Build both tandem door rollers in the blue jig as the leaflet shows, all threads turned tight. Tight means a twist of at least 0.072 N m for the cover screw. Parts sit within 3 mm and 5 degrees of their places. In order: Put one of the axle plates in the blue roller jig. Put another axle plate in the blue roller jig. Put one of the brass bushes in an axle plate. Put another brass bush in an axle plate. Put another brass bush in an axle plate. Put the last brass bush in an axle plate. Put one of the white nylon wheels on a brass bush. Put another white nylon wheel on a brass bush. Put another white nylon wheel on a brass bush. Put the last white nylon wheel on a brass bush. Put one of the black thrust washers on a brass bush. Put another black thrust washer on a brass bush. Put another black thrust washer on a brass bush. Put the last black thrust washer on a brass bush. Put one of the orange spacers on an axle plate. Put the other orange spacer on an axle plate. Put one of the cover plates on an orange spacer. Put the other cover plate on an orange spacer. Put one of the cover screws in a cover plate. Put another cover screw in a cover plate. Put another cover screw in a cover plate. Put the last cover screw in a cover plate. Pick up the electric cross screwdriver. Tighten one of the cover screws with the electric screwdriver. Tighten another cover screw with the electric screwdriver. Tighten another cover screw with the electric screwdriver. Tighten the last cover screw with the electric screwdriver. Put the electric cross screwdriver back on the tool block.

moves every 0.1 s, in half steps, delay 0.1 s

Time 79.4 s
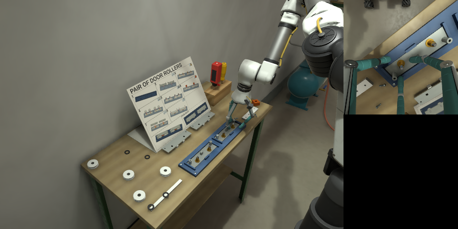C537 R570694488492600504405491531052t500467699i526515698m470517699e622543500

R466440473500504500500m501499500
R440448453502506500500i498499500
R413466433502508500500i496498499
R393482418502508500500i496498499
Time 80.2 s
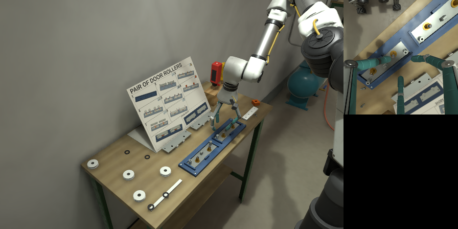C537 R549684473491600504407490536055t500467699i530517699m470517700e610546502

R378496408502508502500
R378496408502508502500
R378498408502508502500
R378496408502508502500
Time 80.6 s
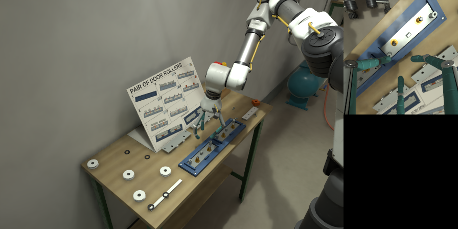C537 R530684459491599505409489540054t500467699i529517699m470517700e593559505

R378498410502508502500
R375496415502510502500
R372496423500510502500
R368496432500510502500
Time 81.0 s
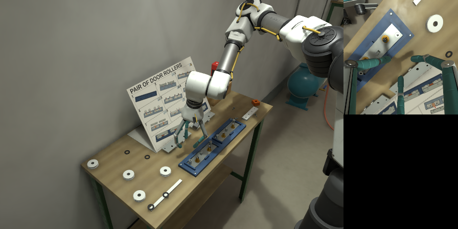C537 R510684446490599507411488544054t500467699i529517699m470517700e574573502

R362496446500508502500
R359496457502508502500e401546443
R355496471502508502500e406538440
R354496479501508504500e412530439
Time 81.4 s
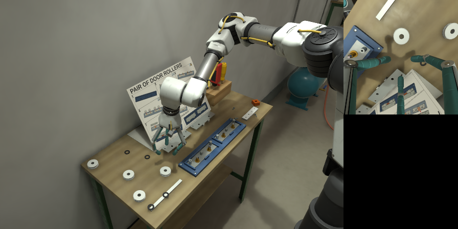C537 R489684437490599507413488549054t500467699i529517699m470517700e557583494

R353496485501508504500
R352494487501508504500
R354496487501508504500
R352494487501508504500
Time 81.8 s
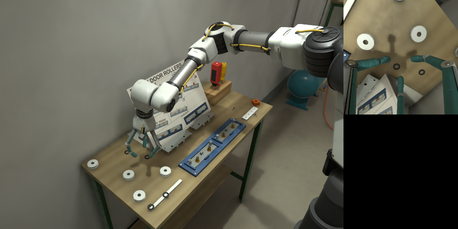C537 R466684434490599508416487552054t500467699i529517699m470517700e543588484

R354496487501508504500e415520405
R352494487501510504500
R352496487501510504500
R358500488501508504500
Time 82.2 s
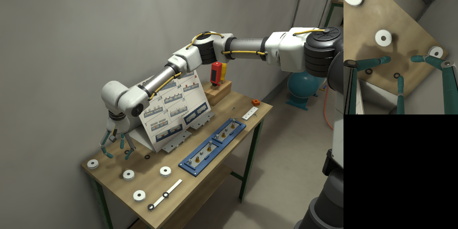C537 R442684433489599509418486556054t500467699i529517699m470517700e529592469

R368508489501508504500
R394520491
R434534495502506502500
R468536499
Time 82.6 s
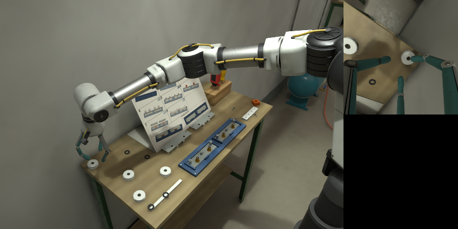C537 R421686431489599509421486560054t500467699i529517699m470517700e517595448

R492526501
hold
R504502501502500502500
hold
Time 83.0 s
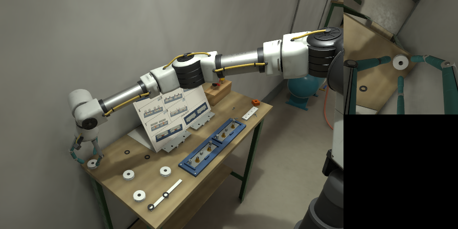C537 R416691431489599510422485561054t500467699i529517699m470517700e514597438

hold
hold
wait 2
R508496499
R510494499
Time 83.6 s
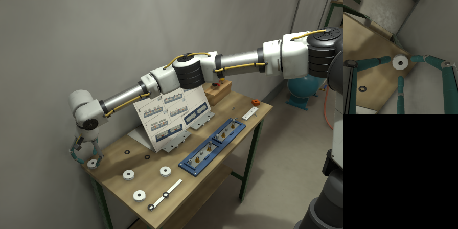C537 R416691431488599510422485561054t500467699i529517699m470517700e514597439

hold
hold
hold
hold
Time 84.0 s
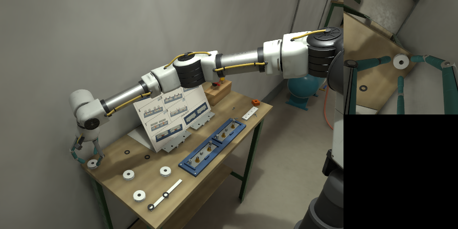C537 R417691432488599510422484561054t500467699i529517699m470517700e515597440

R504508501
R502520502
R500528502
R500528502
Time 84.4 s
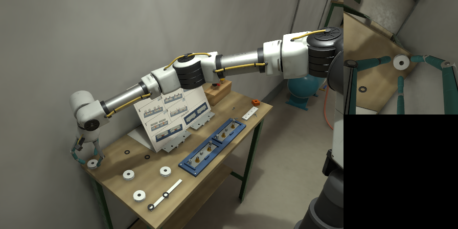C537 R416693432489599510422485561054t500467699i529517699m470517700e514598439

R500522502
R502516500
hold
hold
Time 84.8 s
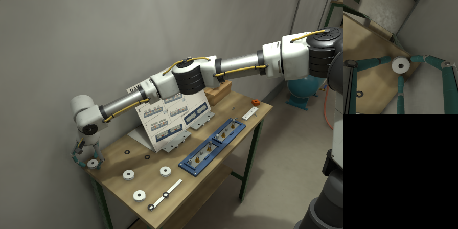C537 R416697433489599510422485561054t500467699i529517699m470517700e514600435

R506498499
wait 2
Rt500505500i496498500m505497500
hold
Rt500505500i496498500m505497500
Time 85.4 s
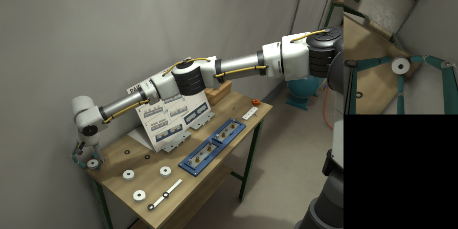C537 R415697433488599510422485561052t500468699i528516699m471517700e514601434

Rt500504500i496498500m505497499
Rt500504500i496498500m505497500
Rt500504500i496498500m505497500
Rt500501500i498499500m502499500
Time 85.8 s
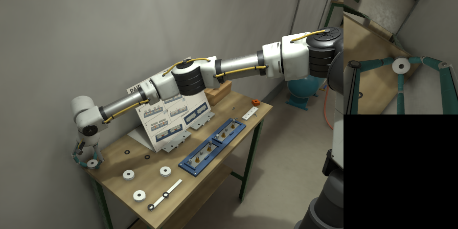C537 R415697433489599510422485561040t500474699i524514699m477513700e514601434

Rt500505498i493496498m507496497
Rt500510497i488493496m512493495
Rt500511497i486492496m514492495
hold
hold
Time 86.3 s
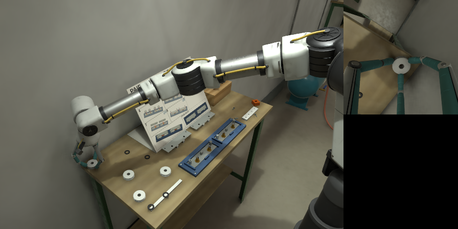C537 R415697433489599510422485561037t500476699i523513699m479512699e514601434

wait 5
R507494497
hold
hold
hold
R515476496
R527458496500504502500e510478558
R559454496500512502500
R593462499500520500500
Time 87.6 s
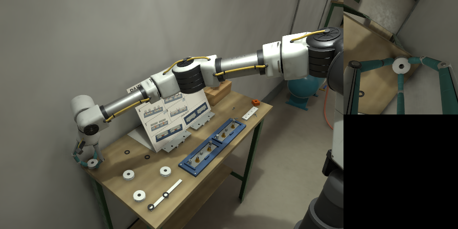C537 R416695432488599511422484561037t500476699i522513699m479512699e514600438

R623474500500526500500
R639480500498532500500
R650482499498534500500e570484617
R654482500498536498500e572480605
